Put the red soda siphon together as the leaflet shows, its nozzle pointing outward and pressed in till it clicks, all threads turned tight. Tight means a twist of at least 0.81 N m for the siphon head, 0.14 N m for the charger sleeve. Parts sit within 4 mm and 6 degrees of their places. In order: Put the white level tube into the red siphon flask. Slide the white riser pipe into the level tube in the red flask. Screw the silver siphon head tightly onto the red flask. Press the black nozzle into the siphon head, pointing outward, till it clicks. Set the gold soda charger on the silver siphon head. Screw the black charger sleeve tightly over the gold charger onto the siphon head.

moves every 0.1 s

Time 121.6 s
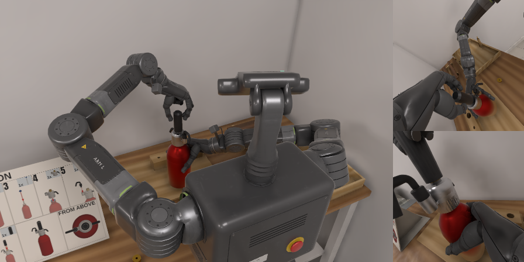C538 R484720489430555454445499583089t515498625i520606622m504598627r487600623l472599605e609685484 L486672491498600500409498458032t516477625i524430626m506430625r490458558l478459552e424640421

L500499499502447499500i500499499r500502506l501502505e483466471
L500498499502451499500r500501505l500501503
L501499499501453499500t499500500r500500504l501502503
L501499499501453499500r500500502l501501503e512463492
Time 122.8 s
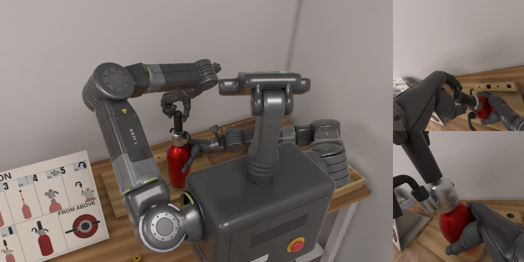C538 R484720489430555454445499583089t515498626i520606622m504598627r487600623l472599605e609685485 L485672491499600501588502453033t515478625i524430625m506430625r490459566l479461559e450606423

Rt500527502i501494502 L501500498500441499500e539519529
L501499498500451499500e525527527
L500500497500473500500
hold
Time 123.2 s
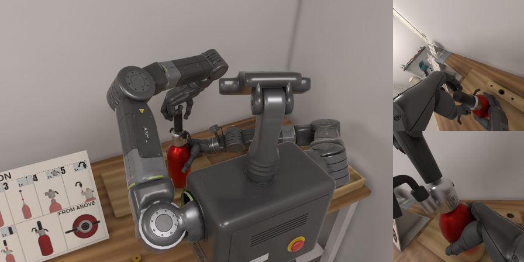C538 R484720489430555454445499583089t514498625i521606622m504598627r487600623l472599605e609685485 L486672491498600501600501507033t515478625i524430625m506430625r490459566l479461559e461613433

hold
hold
Lt500496499i500501500m500502500
Lt500493499i500503500m500505500
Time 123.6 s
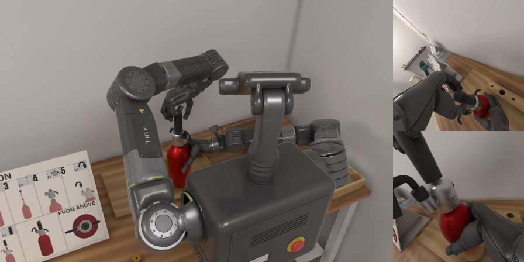C538 R484720489430555454445499583089t514498625i521606622m504598627r487600623l472599605e609685484 L486672491498600501600502507030t515476624i524430625m506431625r490459566l479461559e461613433

Lt500494500
Li500504500m500505500
Lt500502500m500505500
Li500501501m500499500
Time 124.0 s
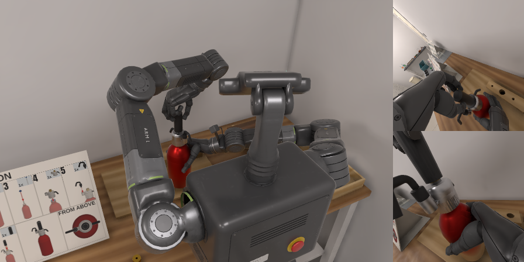C538 R484720489430555454445499583089t514498625i521606622m504598627r487600623l472599605e609685485 L486672491498600501600502507025t515474625i524434625m506435626r490459566l479461559e461613433

Lt501491498i500501500m500503499r500500499
Lt502482496i499506498m500507497r500500497l500499498
L499500499500503500500t502477493i499509497m500510496l501500497
L499499499500521500500i499510497r500500497l501499497
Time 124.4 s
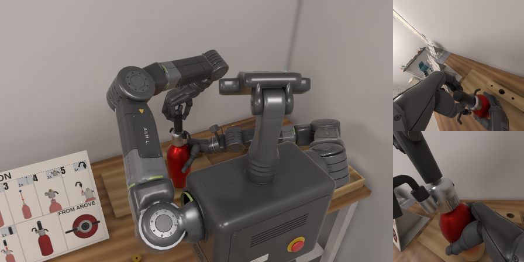C538 R484720489430555454445499583089t514498626i521606622m504598627r487600623l472599605e609685485 L486672491498600501600502502021t515471624i524434625m506435625r490459564l479461557e461613433

L498499499499542500500m499511496r500500497l501499497
L498499498499555500500r500500497
L499499498499558500500i498510497r500500497l500500498e454499477
L500499499500559500500
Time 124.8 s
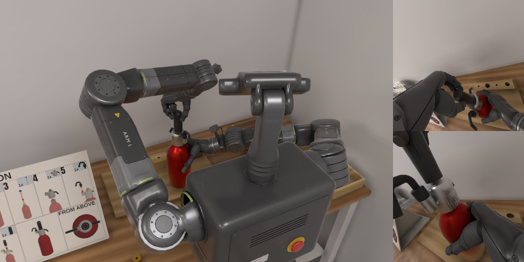C538 R484720489430555454445499583089t514498626i521606622m504598627r487600623l472599605e609684485 L486672491499600500574501433021t515471624i524434625m505436625r490459560l479460554e446612425

L500499499500559500500r500500497l500500498
L500499499499559500500e453520477
L500499499499558500500
L500499498500555500500r499499498l500499499
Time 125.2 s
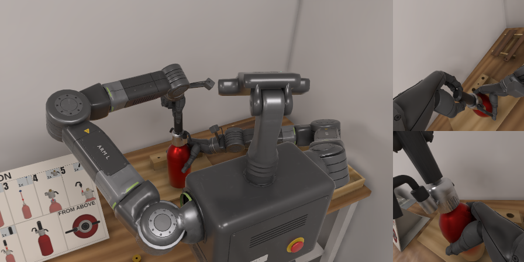C538 R484720489430555454445499583089t514498626i521606622m504598627r487600623l472599605e609685484 L486672491499600500501500400021t515471624i524434625m505436625r490459558l479460552e427619415

L500499498500552500500e474529490
L501499499500550500500
L501499499500548500500t501480494r500498499l500499499
L501499498500548500500
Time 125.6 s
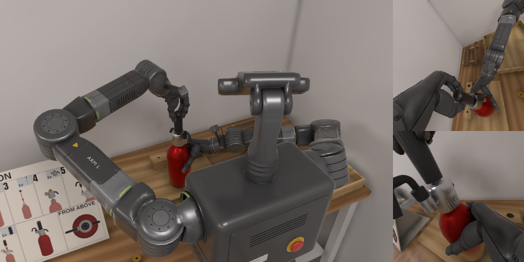C538 R484720489430555454445499583089t514498625i521606622m504598627r487600623l472599605e609685484 L485672491499600501437500422021t515471624i524434625m505436625r490458556l478458551e420632413

L501499498500551501500
L501500498500553501500
Rt502527502i499494502 L501500498499555501500
L501499498499558501500
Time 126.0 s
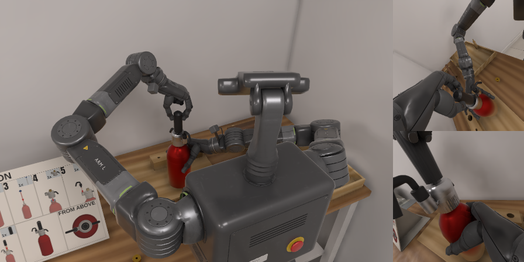C538 R484720489430555454445499583089t514498626i521606622m504598627r487600623l472599605e609685484 L486672491499600501401499485021t514471624i523435625m505436625r490457556l478458551e425642423

L501499498499559501500
L500499498499558501500e553496533
L500499497499541501500
L500499497500519501500
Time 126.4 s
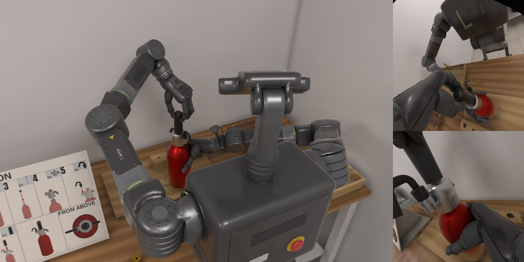C538 R484720489430555454445499583089t515498626i521606622m504598627r487600623l472599605e609685484 L486672491500600501413500550021t515472624i523435625m505437625r490457556l478458551e442643436

Lt501478493i499508498m501509497
hold
hold
L500499499500500500500
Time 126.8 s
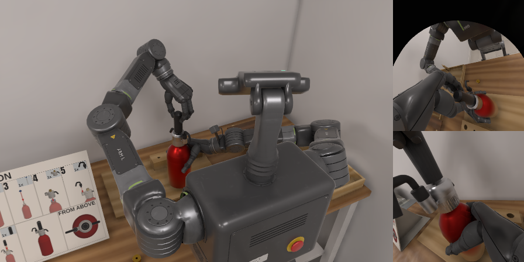C538 R484720489430555454445499583089t515498626i521606622m504598627r487600623l472599605e609685484 L486672491500600501414500551021t514472624i524435625m506436625r490457556l478458551e443643437

hold
L499499498
R499499499
Lt501484495i499506498m500507497
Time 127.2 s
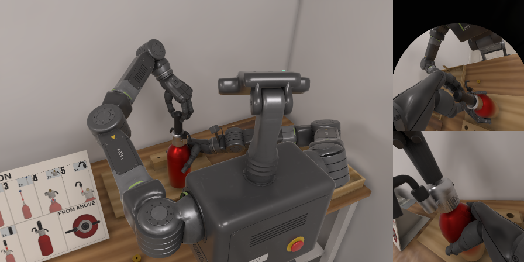C538 R484720489430555454445499583089t515498626i521606622m504598627r487600623l472599605e609685484 L486672491502600501414501551021t514472624i524435625m507436626r490457556l478458551e444643437

L499499497500499502500t500495499i500502500m500502499
L499499497500494503500t500501500i500499500m500499500
L498499498500474503500t500501500i500498500
L498500498500453502500t500501500i500497500m500498500e457502475
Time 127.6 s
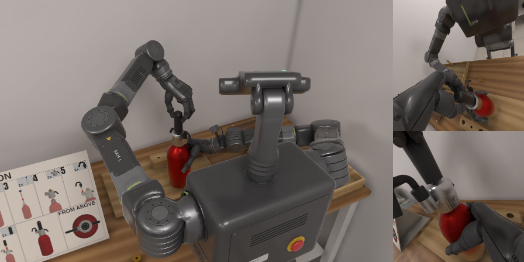C538 R485720489430555454445499583089t515498626i521606622m504598627r487600623l472599605e609685484 L486672491499600501408499539025t513475625i524434625m507435626r490457556l478458551e440643435

L497500497501442500500t501501500i500497500m500497500
L498499497501441499500t501503500i500496500m500494500r500501502l500501501
L499498498501442499500t502503499i500498500r500502504l500502504e465485466
L500498499501443500500t501502500r500503505l501503504e475471468
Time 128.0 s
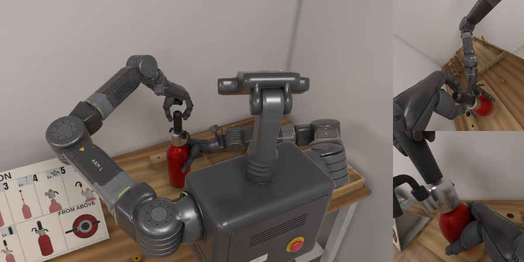C538 R484720489430555454445499583089t515498626i520606622m504598627r487600623l472599605e609684484 L486672491499600500413499451033t515477624i524430625m507429626r490459559l478460553e423642421

L500499499502447500500t501500500r500501506l501501505
Rt500527502 L501499499502451499500e496466482
L500499499501453499500m500501500r500500504l500500503
L500499499501453499500
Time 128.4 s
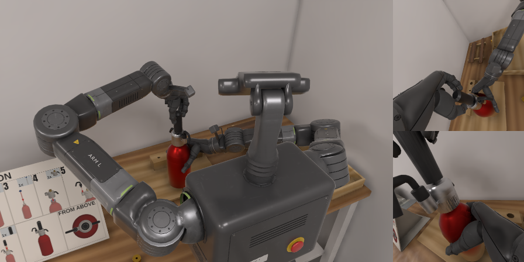C538 R484720489430555454445499583089t514498626i520606622m504598627r487600623l472599605e609685484 L486672491498600501464500407033t515477624i524430625m507429626r490460565l478461558e421628412

L500499499501452499500r500500502l500500502
L500498499501448499500r500500501e529469511
L501498499501443499500
L501499499501441500500e547474522
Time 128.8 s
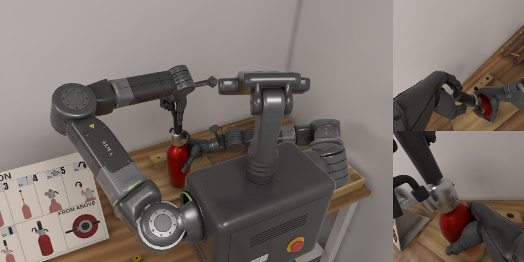C538 R484720489430555454445499583089t514498626i520606622m504598627r487600623l472599605e609684484 L486672491499600501527501404032t515477624i524430625m507430626r490460566l478461559e431616416

L500499499500441500500
L500499499500441499500e552488525
L500499499500440499500e554491523
L500499498500440500500
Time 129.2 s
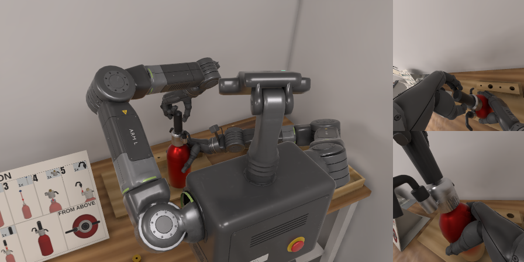C538 R484720489430555454445499583089t514498625i520606622m504598627r487600623l472599605e609684484 L486672491499600501594501465032t515477624i524430625m507430626r490460566l478461559e450610427

L500499498501444500500e536520526
L500499498500464500500
hold
L499499498500498500500
